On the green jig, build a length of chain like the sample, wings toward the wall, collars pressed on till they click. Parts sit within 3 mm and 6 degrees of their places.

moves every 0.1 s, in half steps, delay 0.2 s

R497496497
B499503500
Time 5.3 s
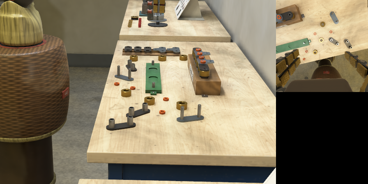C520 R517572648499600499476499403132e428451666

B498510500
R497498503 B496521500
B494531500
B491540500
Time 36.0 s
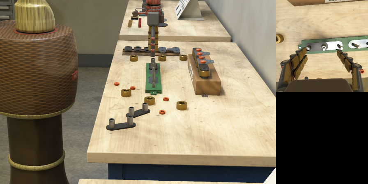C520 R521628748501600500493500400098e460473737

R480498357499526501500
R477498357497526500500
R477498357497526500500
R477500357497526500500
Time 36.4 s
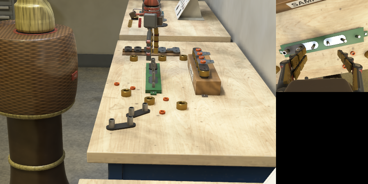C520 R517627721500600501478501403097e457471723

R478500356497528500500
R478500356497528500500
R478498356496528501500
R478498356497528503500
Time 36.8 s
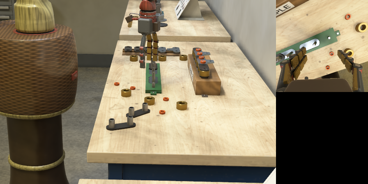C520 R513627693501600501460501408097e455471709

R480500357499528501500
R480502357497526500500
R478506358497524500500
R478512358497524500500
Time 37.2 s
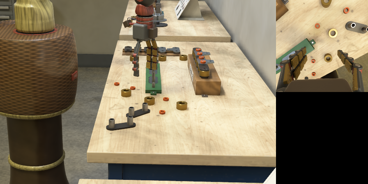C520 R509626665500600502443501418097e453473694

R478526367497524500500
R482540377496522501500
R486550409496516501500
R492554449497510500500
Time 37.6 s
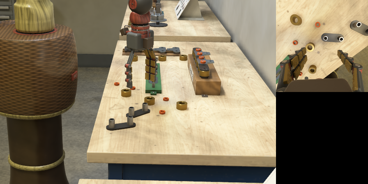C520 R505629637501600501430502428097e452479679

R494542483497506500500
R497520497
hold
hold
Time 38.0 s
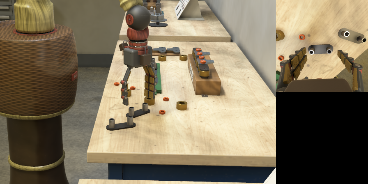C520 R503639624500600501424501435097e455488669

hold
hold
hold
R499496504
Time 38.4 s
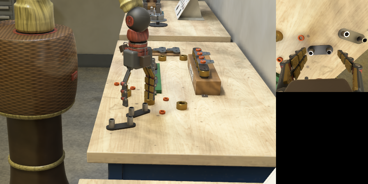C520 R503640624500600500424500435097e455488669

R497496506
hold
hold
hold
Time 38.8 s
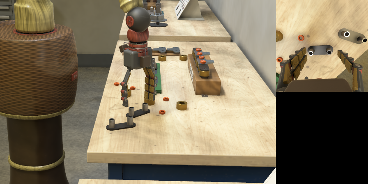C520 R503640624500600500424500435097e455488669

R501514510
R504530516
R503538514500498500500
R503530506
R499518504
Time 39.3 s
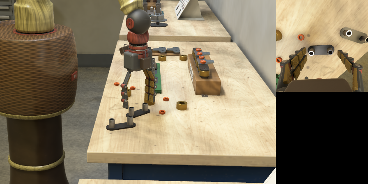C520 R503643625500600500424500435097e456490669

R496506504
hold
R499494501500500500475
R499496501
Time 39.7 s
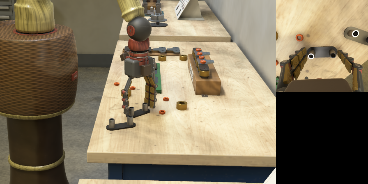C520 R503648626500600500425500434097e458493668

hold
hold
hold
hold
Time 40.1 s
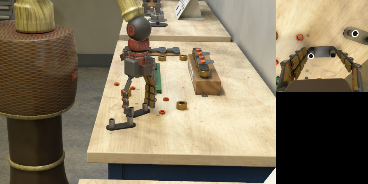C520 R503648626500600500425500434094e458493668

hold
hold
R499492504
R500466506500496500500
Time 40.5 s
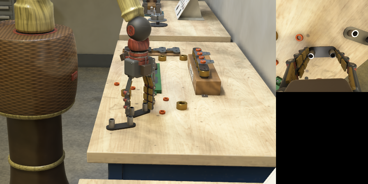C520 R503648626500600500425500434081e458493668

R501436510499490499500
R507410530499482499500
R508404557500474500500
R516418582501468501500
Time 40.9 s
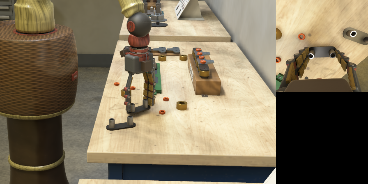C520 R504643626500600500427500432081e456489670

R522440602501464501500
R525464613501462501500
R526476618500462500500
R526486620500460500500
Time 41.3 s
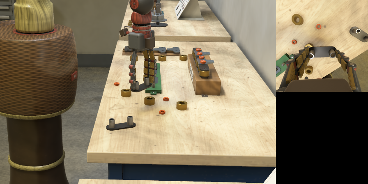C520 R507627641500600500442500418081e452478682

R526492620503460500500
R526496620503462500500
R526498620503464500500
R525502619501466499500
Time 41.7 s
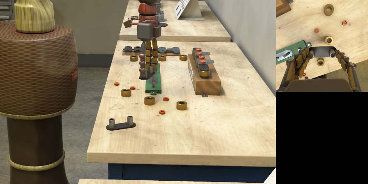C520 R512624664500600499467499406081e454473695

R523508612501468499500
R516522582503476500500
R508532548503486500500
R501526518503494500500
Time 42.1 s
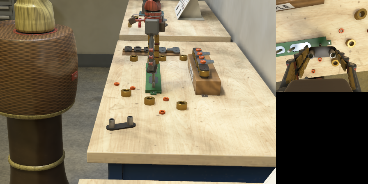C520 R518625687500600499490499401081e457472707

hold
R499496499
hold
hold
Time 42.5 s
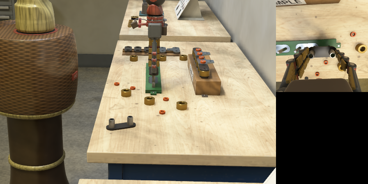C520 R520630694500600500497500400081e460475709

hold
hold
R499496496
hold
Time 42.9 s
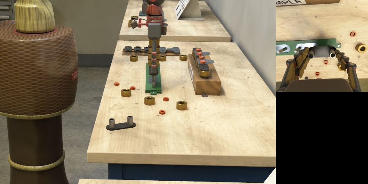C520 R519630694500600500497500400081e460475709

hold
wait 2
R499500501
R497504503500498500500
R497508503
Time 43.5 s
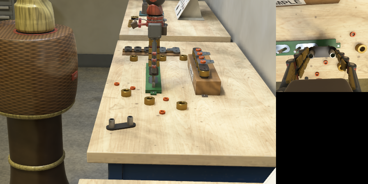C520 R520630693500600500497500400081e461475709

R497508500
R497508500
R499506499
R499506499
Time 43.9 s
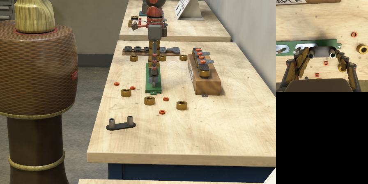C520 R520633694500600500498500400081e462477709

R497508497
R496510499
R497508500
R497508500
